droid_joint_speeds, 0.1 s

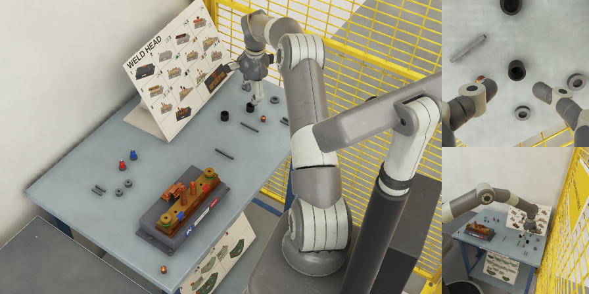R joints 59 58 9 66 -27 65 -21, 474 -575 85, 3 -2 -100, 69 -72 4, 40, tips 0 -33 175, 30 123 159, 0 30 178, -30 124 157. Torso joints 830. Camera -69 748 1446, 29 -59 -75, -89 -45 0

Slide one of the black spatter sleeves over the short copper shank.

[0.00, 0.13, -0.01, -0.05, 0.03, -0.10, 0.02, 0.73, 0.000, 0.000, 0.000, 0.000, 0.000, 0.000, 0.000, 0.000, 0.000, 0.000, 0.000, 0.000, 0.000]
